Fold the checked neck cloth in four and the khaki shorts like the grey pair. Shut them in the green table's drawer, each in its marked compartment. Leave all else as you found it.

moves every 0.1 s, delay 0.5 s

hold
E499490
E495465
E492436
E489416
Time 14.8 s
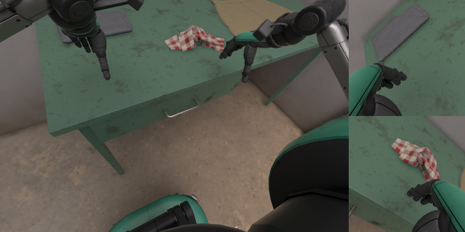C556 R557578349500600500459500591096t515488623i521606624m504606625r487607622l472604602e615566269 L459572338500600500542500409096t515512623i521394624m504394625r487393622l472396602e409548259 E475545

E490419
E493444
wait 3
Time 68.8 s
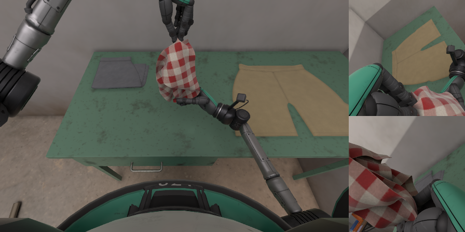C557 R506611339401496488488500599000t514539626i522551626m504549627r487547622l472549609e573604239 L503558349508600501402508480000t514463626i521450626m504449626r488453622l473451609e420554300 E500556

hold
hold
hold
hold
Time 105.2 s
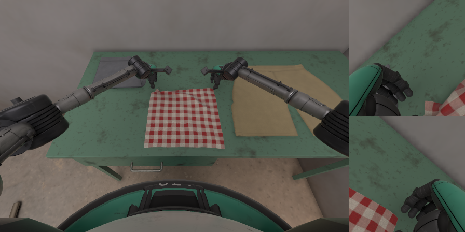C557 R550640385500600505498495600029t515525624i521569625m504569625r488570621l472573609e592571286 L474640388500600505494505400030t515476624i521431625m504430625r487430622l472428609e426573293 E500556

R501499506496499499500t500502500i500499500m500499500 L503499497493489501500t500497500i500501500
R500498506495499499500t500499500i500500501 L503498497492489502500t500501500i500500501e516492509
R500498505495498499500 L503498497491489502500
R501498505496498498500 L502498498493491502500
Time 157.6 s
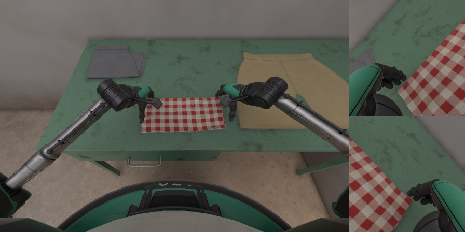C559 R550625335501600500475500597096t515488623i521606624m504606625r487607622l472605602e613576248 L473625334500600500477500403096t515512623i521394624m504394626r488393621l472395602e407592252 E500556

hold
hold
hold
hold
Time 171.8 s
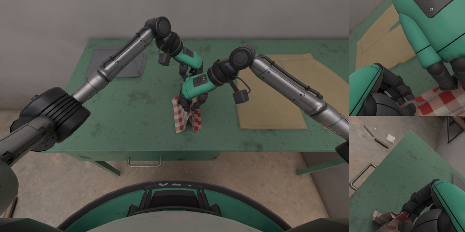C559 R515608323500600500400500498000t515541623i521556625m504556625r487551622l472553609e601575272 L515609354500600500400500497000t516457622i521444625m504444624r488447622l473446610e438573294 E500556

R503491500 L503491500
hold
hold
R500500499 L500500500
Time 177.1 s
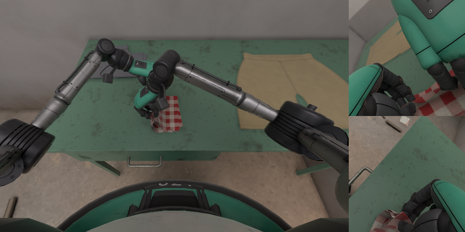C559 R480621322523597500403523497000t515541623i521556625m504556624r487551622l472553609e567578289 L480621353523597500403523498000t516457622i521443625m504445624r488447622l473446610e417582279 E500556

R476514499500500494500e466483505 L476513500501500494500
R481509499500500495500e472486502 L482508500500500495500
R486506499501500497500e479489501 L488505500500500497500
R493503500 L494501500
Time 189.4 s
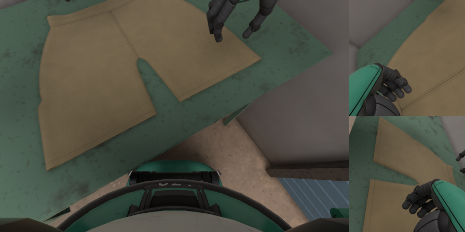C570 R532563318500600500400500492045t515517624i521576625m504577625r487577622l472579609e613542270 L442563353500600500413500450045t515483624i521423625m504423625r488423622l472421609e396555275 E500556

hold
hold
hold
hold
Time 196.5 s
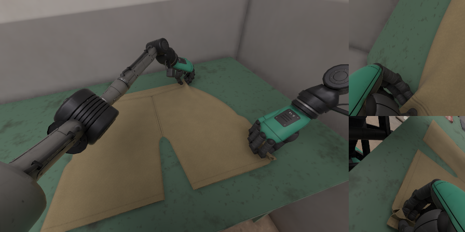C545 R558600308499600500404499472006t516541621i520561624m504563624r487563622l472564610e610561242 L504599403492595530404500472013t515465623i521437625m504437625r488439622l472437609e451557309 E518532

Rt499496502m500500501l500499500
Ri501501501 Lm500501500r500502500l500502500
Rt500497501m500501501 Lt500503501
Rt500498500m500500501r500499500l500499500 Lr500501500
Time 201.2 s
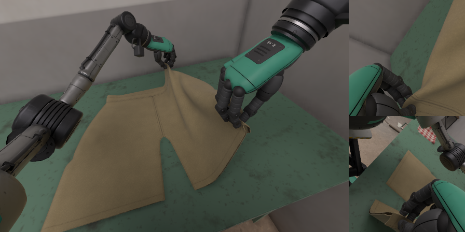C545 R527555301500600500404500472000t516542623i522557625m505558625r487552622l472553610e601546260 L486575398501595532404510472000t516459623i521443625m504444625r488449622l472447609e430558307 E518532

R473484493 L483491496500500498500
R471487493 L483493495500500498500
R472490492 L484495495
R475493493 L486496496500500499500
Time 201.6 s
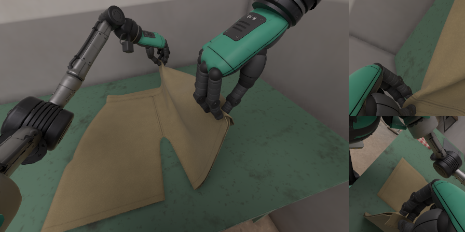C545 R517546298500600500404500472000t516542623i522557625m505558625r487552622l472553610e595541265 L481570396504594533405513472000t516459623i521443625m504444626r488449622l472447609e425558306 E518532

R479495494 L488497497501500499500
R482497495 L490498497
R486498496 L492499497500500499500
R490499497 L494499498
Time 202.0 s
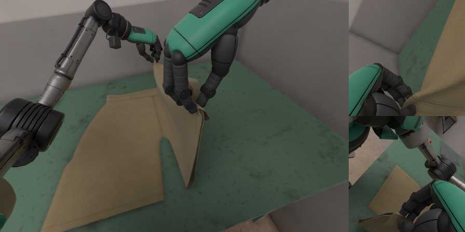C545 R505539295500600500404500472000t516542623i522557625m505558625r487552622l472553610e588535270 L474566395506594533405515472000t516459623i521443625m504444626r488449622l472447609e420557304 E518532

R495499498
hold
hold
hold
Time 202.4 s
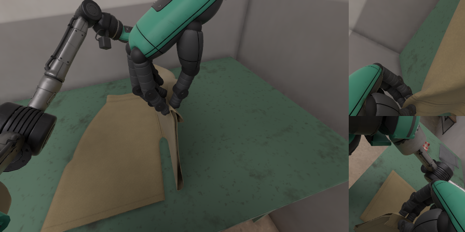C545 R496537293500600500404500472000t516542623i522557625m505558625r487552622l472553610e582533273 L469565393507594534405517473000t516459623i521443625m504444626r488449622l472447609e416558302 E518532

hold
hold
hold
hold
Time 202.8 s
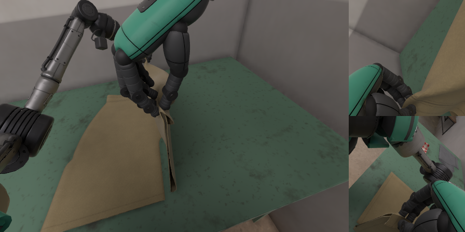C545 R493537292500600500404500472000t516542623i522557625m505558625r487552622l472553610e580532273 L467565393507594534405517472000t516459623i521443625m504444626r488449622l472447609e416558302 E518532

hold
hold
hold
hold
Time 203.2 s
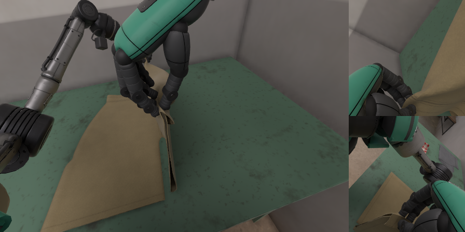C545 R493537292500600500404499472000t516542623i522557625m505558625r487552622l472553610e580532273 L467565393507594534405517472000t516459623i521443625m504444626r488449622l472447609e416558302 E518532

hold
hold
hold
hold
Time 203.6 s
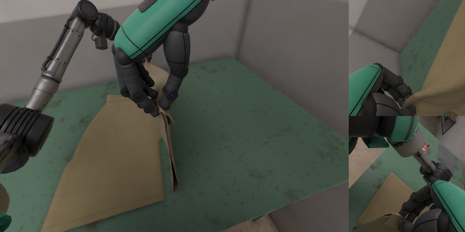C545 R493537292500600500404499472000t516542623i522557625m505558625r487552622l472553610e580532273 L467565393507594534405517472000t516459623i521443625m504444626r488449622l472447609e416558302 E518532

hold
hold
hold
hold
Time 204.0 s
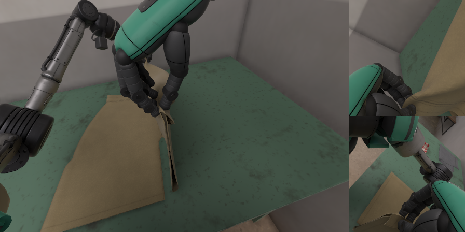C545 R493537292500600500404499472000t516542623i522557625m505558625r487552622l472553610e580532273 L467565393507594534405517472000t516459623i521443625m504444626r488449622l472447609e416558302 E518532

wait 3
R501499500
R502499500 L502499501 B499502500
R504499500 L504499501 B498503500
R505500501 L505500501 B497504500
R506499501 L506500501 B496505501
R508499502 L509499502 B496507501
R509499502 L509499503 B495508501
R510500503 L510499503 B494508500
R511500503e508499496 L512500503 B493509500
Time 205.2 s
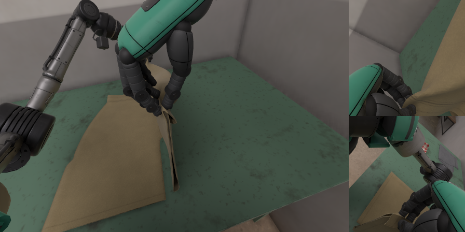C545 R494537292499600500404499472000t516542623i522557625m505558625r487552622l472553610e581532273 L468565393507594534405517472000t516459623i521443625m504444626r488449622l472447609e416558302 E518532

R513499502500501500500 L514498503 B493510501
R514499503 L514499504 B493511501
R514499504 L515500504500501500500 B492512501
R515499505 L516500505 B491513501
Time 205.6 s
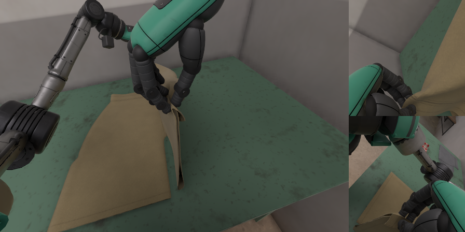C545 R498537294499600500404499472000t516542623i522557625m505558625r487552622l472553610e583533272 L472565394507594534405517472000t516459623i521443625m504444626r488449622l472447609e419558303 E518532

R516499504 L517499505 B491513501
R516499504 L517499504 B491514501
R518499504 L519499504 B491514501
R518500505 L519499505 B490514501
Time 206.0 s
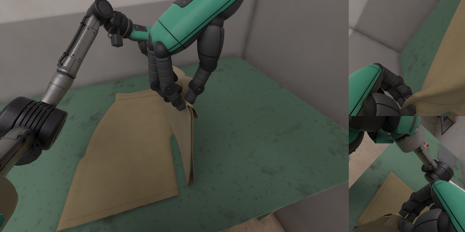C545 R503537295499600500404499473000t516542623i522557625m505558625r487552622l472553610e587533271 L477565396507594534405517473000t516459623i521443625m504444626r488449622l472447609e423557305 E518532

R517500505 L518499506 B490514501
R518499505 L519498505 B490515502
R518499504 L519499505 B490515502
R518499505500501500500 L518500505 B490515501
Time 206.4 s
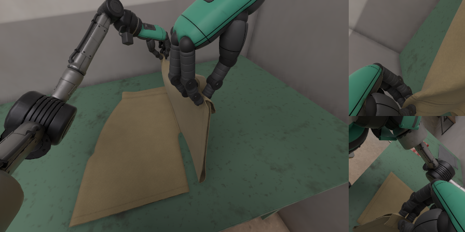C545 R510537297499600500404499473000t516542623i522557625m505558625r487552622l472553610e590534269 L485565398508594533405517473000t516459623i521443625m504444626r488449622l472447609e429555308 E518532

R518499505 L519500505 B490515501
R518499504 L519499505501501500500 B490514501
R516500504e508498494 L518499505 B490513501
R516500504500500499500 L517499504 B491513501
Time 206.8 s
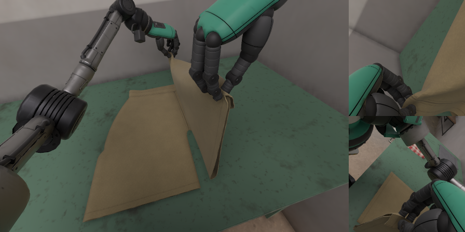C545 R517537299499600500404499473000t516542623i522557625m505558625r487552622l472553610e594536267 L492565400508594533405517473000t516459623i521443625m504444626r488449622l472447609e435553310 E518532

R516499504 L516498504 B492513501
R514499504 L515499504 B492512501
R514499504 L514500504 B492511501
R513499503 L514499503 B493511501
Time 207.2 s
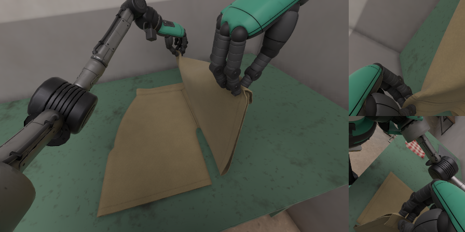C545 R524537301499600500404499473000t516542623i522557625m505558625r487552622l472553610e597536265 L500565403508594534405517474000t516459623i521443625m504444626r488449622l472447609e442551311 E518532

R512499502 L513498503 B493510501
R510500503 L511500503 B494509501
R509500502500501500500 L509500503 B495507501
R508499501 L509499502 B496507500
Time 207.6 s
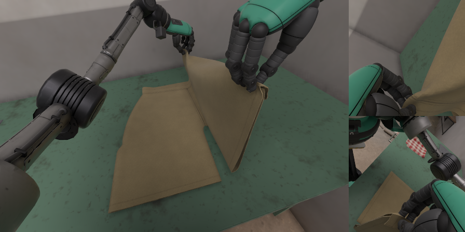C545 R531537303500600499404500474000t516542623i522557625m505558625r487552622l472553610e599536263 L507565404508594534405517474000t516459623i521443625m504444626r488449622l472447609e448547312 E518532

R508499502 L508499502 B496506500
R506499501 L506499501 B497504500
R503499500 L502499501 B498503501
L503499500
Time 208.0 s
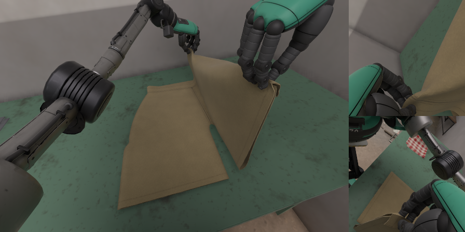C545 R535537305500600500404500474000t516542623i522557625m505558625r487552622l472553610e600536261 L512565406508594534405517474000t516459623i521443625m504444626r488449622l472447609e453544312 E518532

hold
hold
hold
hold
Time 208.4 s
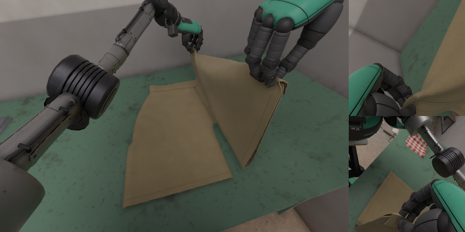C545 R538537305500600500403500474000t516542623i522557625m505558626r487552622l472553610e601536261 L514565407508594534405517474000t516459623i522443625m504444626r488449622l472447609e457541312 E518532

hold
hold
hold
hold
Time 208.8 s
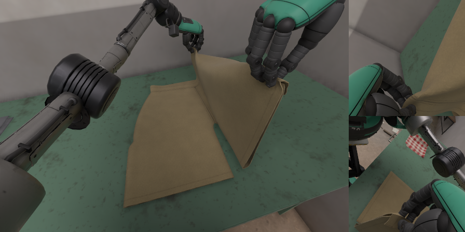C545 R538537305500600499403499474000t516542623i522557625m505558626r487552622l472553610e601536260 L515565407508594534405517474000t516459623i522443625m504444626r488449622l472447609e457540311 E518532

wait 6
R497501498 L497499498
R493502497500500499500 L494500496500500499500
R488503495501500498500 L490501495500500498500
R484505494501500497500 L487501494500500497500
R481507492501500497500 L485502492501500497500
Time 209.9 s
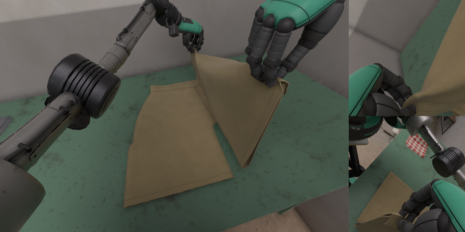C545 R538537305500600500403500474000t516542623i522557625m505558625r487552622l472553610e601536260 L515565407508594534405517474000t516459623i522443625m504444626r488449622l472447609e457541311 E518532

R479510491501500497500 L483503491501500497500
R476513491501500497500 L481504493501501496500t501492497i499506498
R475515490501500496500 L481504494500501496500t500493498
R476517491501500496500 L482506496500500496500
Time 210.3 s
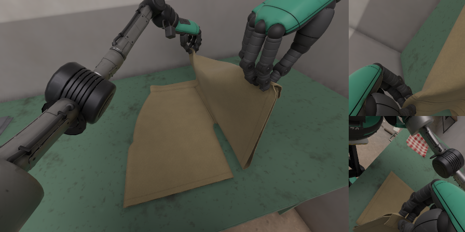C545 R535538304501600500403501474000t516542623i522557625m505558625r487552622l472553610e600536261 L512565405509593534405519474000t516459623i522443625m504444626r488449622l472447609e453544312 E518532

R477519491501500496500 L483508496500500496500
R477520492501500496500 L484509496501500495500
R477520492501500496500 L485509496501500495500
R476520492501500496500e491501506 L485509497501500496500
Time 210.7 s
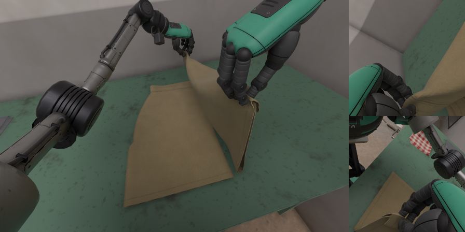C545 R526543301506600501404506474000t516542623i522557625m505558625r487552622l472553610e598537263 L505566402514592536406524475000t516459623i521443625m504444626r488449622l472447609e444553310 E518532

R476519493501500496500 L485509497501500496500
R476519494501500496500 L486509497501500496500
R476519494501500496500 L486511497501500496500
R477520494501500496500 L487510497501500496500
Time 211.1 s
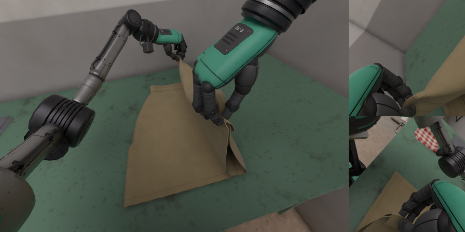C545 R517551297513599503404513474000t516542623i522557625m505558625r487551622l472553610e595539265 L499570401520591536408530475000t516459623i521443625m504444626r488449622l472447609e437559308 E518532

R477520494501500497500 L487510497501500496500
R478521494501500497500 L487510497501500496500
R478522494501500496500 L487510497500500496500
R479522494501500496500 L488510497500500496500
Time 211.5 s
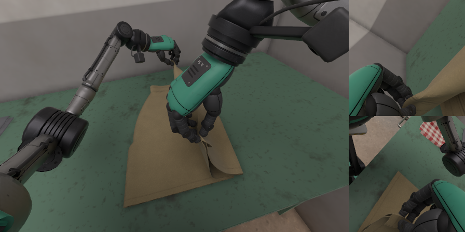C545 R507559295519598504405519475000t516542623i522557625m505558625r487551622l472553610e590540269 L493574400525589538410536476000t516459623i521443625m504444626r488449622l472447609e431564305 E518532

R478522495501500496500 L488510498501500495500
R478522495502500496500 L488512498501500496500
R478521494502500496500 L488512498501500496500
R478521493501500497500 L489512497501500496500
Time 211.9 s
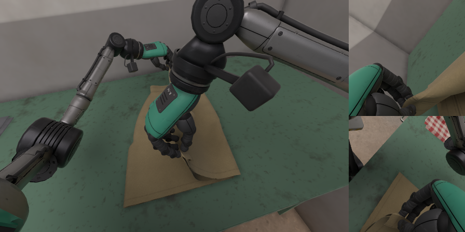C545 R498568293524597505406525475000t516542623i522557625m505558625r487551622l472553610e583542272 L488578399530587539412541476000t516459623i521443625m504444626r488449622l472447609e427569302 E518532

R479522494501500497500e480501505 L489512497501500496500
R480521495501500496500 L491512498501500496500
R482519495501500496500 L492512499501500496500
R485517496501500497500e485496504 L495513499501500497500
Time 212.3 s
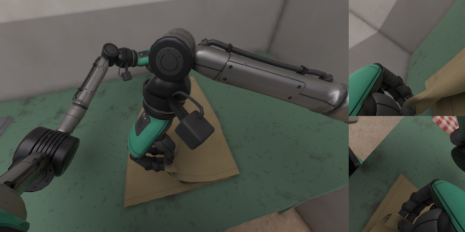C545 R489577291530595507408531475000t516542623i522557625m505558625r487551622l472553610e575543275 L483583398535585540415547477000t516459623i521443625m504444626r488449622l472447609e424573298 E518532

R489514497501500498500e489490503 L496511499501500497500
R492510498e492491502 L497508499
R494507497500500499500 L498504500500500498500
R497504498
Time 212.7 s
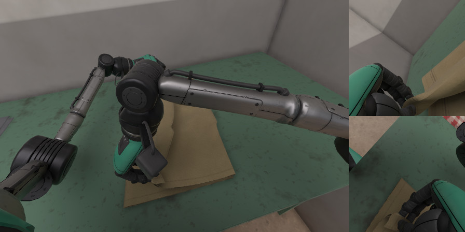C545 R481586289536593508410536476000t516542623i522557625m505557625r487551622l472553610e567544277 L479588397540582541418552477001t516459623i521443625m504444626r488449622l472447609e422577295 E518532

L500501500
hold
hold
hold
